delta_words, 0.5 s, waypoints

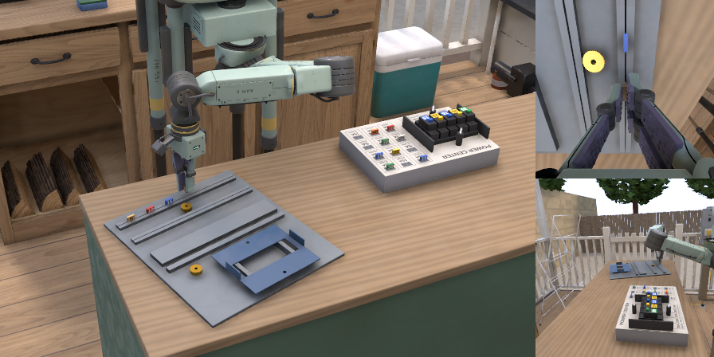R -169 1093 1575, 0 100 0, -63 0 77, 4. Base. Camera 2005, 1 56 83, 100 -2 0

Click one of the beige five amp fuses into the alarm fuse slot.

R right 82 up 61 away 22 tipaway 0 close 4 B500500500
